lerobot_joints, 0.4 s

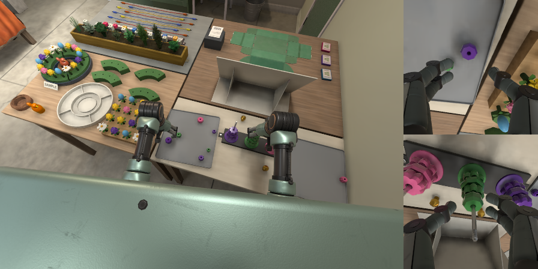R joints -1 -4 105 -2 -87 -96, 476 -214 125, 29 3 -96, -10 100 0, 45, tips 0 -31 146, 12 31 147, -12 31 147. L joints 2 -4 95 -4 -90 -90, 458 218 79, 12 0 -99, -1 100 0, 54, tips 0 36 146, 12 -35 147, -12 -35 147. Torso joints 875. Base. Camera 115 6 815, 43 5 -90, 10 -99 0
{"right_j1.pos": -1.5, "right_j2.pos": -3.7, "right_j3.pos": 105.4, "right_j4.pos": -1.9, "right_j5.pos": -86.8, "right_j6.pos": -96.4, "right_grip.pos": 36, "right_thumb_x.pos": 0.0, "right_thumb_y.pos": -31.3, "right_thumb_z.pos": 146.0, "right_index_x.pos": 11.5, "right_index_y.pos": 30.9, "right_index_z.pos": 147.3, "right_middle_x.pos": -11.5, "right_middle_y.pos": 31.2, "right_middle_z.pos": 146.5, "left_j1.pos": 2.0, "left_j2.pos": -3.6, "left_j3.pos": 94.7, "left_j4.pos": -3.6, "left_j5.pos": -89.8, "left_j6.pos": -89.5, "left_grip.pos": 43, "left_thumb_x.pos": 0.0, "left_thumb_y.pos": 36.1, "left_thumb_z.pos": 145.6, "left_index_x.pos": 11.5, "left_index_y.pos": -34.8, "left_index_z.pos": 146.5, "left_middle_x.pos": -11.5, "left_middle_y.pos": -35.4, "left_middle_z.pos": 146.7, "t1.pos": 874.6, "forward.pos": 0.0, "left.pos": 0.0, "turn_left.pos": 0.0}

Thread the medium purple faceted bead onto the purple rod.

{"right_j1.pos": -8.4, "right_j2.pos": 6.0, "right_j3.pos": 119.2, "right_j4.pos": 6.5, "right_j5.pos": -92.9, "right_j6.pos": -90.5, "right_grip.pos": 38, "right_thumb_x.pos": 0.0, "right_thumb_y.pos": -32.6, "right_thumb_z.pos": 146.0, "right_index_x.pos": 11.5, "right_index_y.pos": 32.3, "right_index_z.pos": 146.3, "right_middle_x.pos": -11.5, "right_middle_y.pos": 31.7, "right_middle_z.pos": 146.5, "left_j1.pos": 0.5, "left_j2.pos": -4.3, "left_j3.pos": 92.9, "left_j4.pos": -4.4, "left_j5.pos": -86.6, "left_j6.pos": -89.0, "left_grip.pos": 43, "left_thumb_x.pos": 0.0, "left_thumb_y.pos": 36.4, "left_thumb_z.pos": 145.6, "left_index_x.pos": 11.5, "left_index_y.pos": -35.1, "left_index_z.pos": 146.6, "left_middle_x.pos": -11.5, "left_middle_y.pos": -35.9, "left_middle_z.pos": 146.7, "t1.pos": 874.7, "forward.pos": 0.1, "left.pos": 0.1, "turn_left.pos": 0.0}
